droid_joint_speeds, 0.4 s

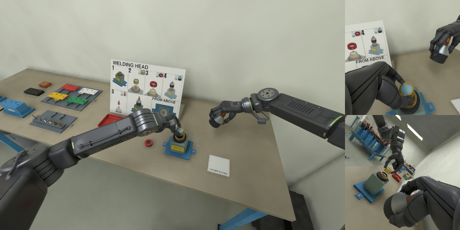R joints 70 62 -85 80 146 -55 -86, 539 -251 143, 10 39 -91, 24 88 40, 45, tips 13 8 104, 20 65 105, 5 66 106, -9 36 47, -18 35 42. L joints 60 26 -75 105 41 -55 79, 506 -77 136, -11 -53 -84, -98 21 0, 17, tips 13 -18 104, 13 -56 105, 6 -38 53, -8 -35 47, -18 -35 42. Torso joints 791. Base. Head -6 45. Camera 135 -10 603, 70 -7 -71, -11 -99 0

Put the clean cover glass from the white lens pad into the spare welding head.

[0.00, 0.00, 0.00, 0.00, 0.00, 0.00, 0.00, 0.63, 0.000, 0.000, 0.000, 0.000, 0.000, 0.000, 0.000, 0.000, 0.000, 0.000, 0.000, 0.000, 0.000, 0.000, 0.000, -0.01, 0.00, 0.00, 0.00, 0.00, 0.00, 0.00, 0.98, 0.000, 0.000, 0.000, 0.000, 0.000, 0.000, 0.000, 0.000, 0.000, 0.000, 0.000, 0.000, 0.000, 0.000, 0.000, 0.000, 0.000, 0.000, 0.000, 0.00, 0.00]
